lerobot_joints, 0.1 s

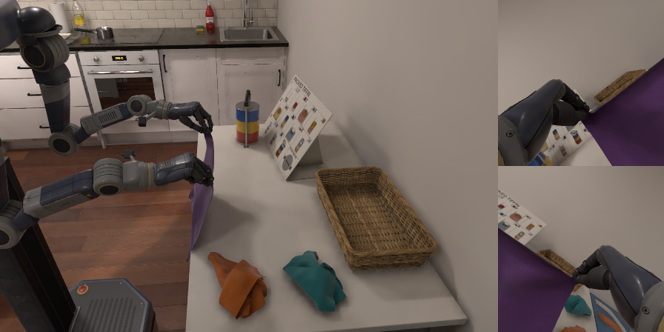R joints 34 1 -34 110 25 -32 -23, 554 -147 1080, 68 16 -71, 69 16 70, 0, tips 15 42 126, 24 48 125, 6 49 127, -10 43 56, -22 42 51. L joints -11 0 8 111 20 -31 -19, 550 134 1080, 69 -15 -71, -69 16 -70, 0, tips 15 -40 125, 24 -48 125, 4 -49 126, -10 -43 56, -22 -41 51. Torso joints 703. Base. Camera 604 -872 1604, 7 83 -55, 100 -8 0
{"right_j1.pos": 33.8, "right_j2.pos": 0.6, "right_j3.pos": -33.5, "right_j4.pos": 110.5, "right_j5.pos": 25.3, "right_j6.pos": -32.1, "right_j7.pos": -23.5, "right_grip.pos": 0, "right_thumb_x.pos": 14.6, "right_thumb_y.pos": 41.8, "right_thumb_z.pos": 125.7, "right_index_x.pos": 23.8, "right_index_y.pos": 48.0, "right_index_z.pos": 125.0, "right_middle_x.pos": 5.6, "right_middle_y.pos": 48.9, "right_middle_z.pos": 126.7, "right_ring_x.pos": -9.7, "right_ring_y.pos": 42.8, "right_ring_z.pos": 55.9, "right_little_x.pos": -22.0, "right_little_y.pos": 41.9, "right_little_z.pos": 50.8, "left_j1.pos": -11.1, "left_j2.pos": -0.4, "left_j3.pos": 8.4, "left_j4.pos": 111.0, "left_j5.pos": 19.8, "left_j6.pos": -30.6, "left_j7.pos": -18.7, "left_grip.pos": 0, "left_thumb_x.pos": 14.7, "left_thumb_y.pos": -39.9, "left_thumb_z.pos": 125.3, "left_index_x.pos": 24.1, "left_index_y.pos": -47.7, "left_index_z.pos": 124.8, "left_middle_x.pos": 4.3, "left_middle_y.pos": -48.7, "left_middle_z.pos": 125.9, "left_ring_x.pos": -10.0, "left_ring_y.pos": -43.1, "left_ring_z.pos": 55.8, "left_little_x.pos": -21.8, "left_little_y.pos": -41.5, "left_little_z.pos": 51.1, "t1.pos": 703.0, "forward.pos": 0.0, "left.pos": 0.0, "turn_left.pos": 0.0}

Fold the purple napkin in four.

{"right_j1.pos": 33.3, "right_j2.pos": 2.2, "right_j3.pos": -33.7, "right_j4.pos": 108.0, "right_j5.pos": 25.7, "right_j6.pos": -30.3, "right_j7.pos": -23.2, "right_grip.pos": 0, "right_thumb_x.pos": 17.3, "right_thumb_y.pos": 67.6, "right_thumb_z.pos": 115.3, "right_index_x.pos": 20.3, "right_index_y.pos": 37.0, "right_index_z.pos": 120.3, "right_middle_x.pos": 4.9, "right_middle_y.pos": 36.6, "right_middle_z.pos": 119.7, "right_ring_x.pos": -9.8, "right_ring_y.pos": 43.0, "right_ring_z.pos": 55.8, "right_little_x.pos": -21.7, "right_little_y.pos": 42.0, "right_little_z.pos": 50.7, "left_j1.pos": -11.0, "left_j2.pos": 1.3, "left_j3.pos": 8.5, "left_j4.pos": 108.4, "left_j5.pos": 20.7, "left_j6.pos": -29.7, "left_j7.pos": -19.9, "left_grip.pos": 0, "left_thumb_x.pos": 17.7, "left_thumb_y.pos": -64.2, "left_thumb_z.pos": 115.4, "left_index_x.pos": 20.5, "left_index_y.pos": -39.0, "left_index_z.pos": 121.4, "left_middle_x.pos": 5.2, "left_middle_y.pos": -38.0, "left_middle_z.pos": 119.8, "left_ring_x.pos": -10.2, "left_ring_y.pos": -43.4, "left_ring_z.pos": 55.6, "left_little_x.pos": -21.5, "left_little_y.pos": -41.5, "left_little_z.pos": 51.1, "t1.pos": 703.0, "forward.pos": -0.2, "left.pos": 0.0, "turn_left.pos": 0.0}
